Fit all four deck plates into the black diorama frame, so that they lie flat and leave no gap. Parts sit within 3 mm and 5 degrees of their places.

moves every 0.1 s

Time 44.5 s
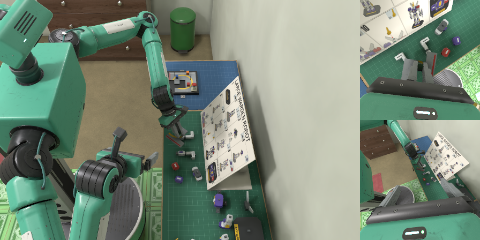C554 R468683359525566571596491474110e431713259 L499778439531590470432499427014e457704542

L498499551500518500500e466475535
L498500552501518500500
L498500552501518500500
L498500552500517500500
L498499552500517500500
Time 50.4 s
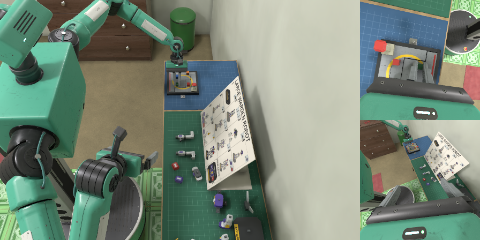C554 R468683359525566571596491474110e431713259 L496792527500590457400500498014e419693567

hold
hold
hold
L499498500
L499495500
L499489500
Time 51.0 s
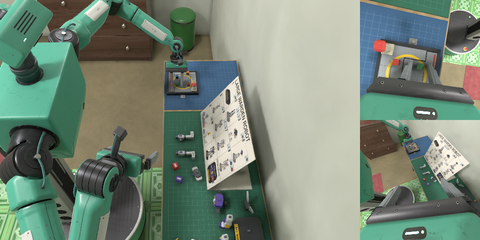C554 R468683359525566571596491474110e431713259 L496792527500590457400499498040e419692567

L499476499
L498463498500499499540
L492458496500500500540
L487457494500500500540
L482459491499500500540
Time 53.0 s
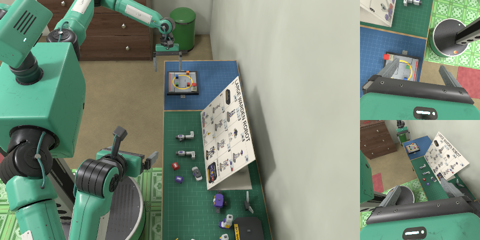C554 R468683359525566571596491474110e431713259 L485760521501590456400500498110e399685571

done
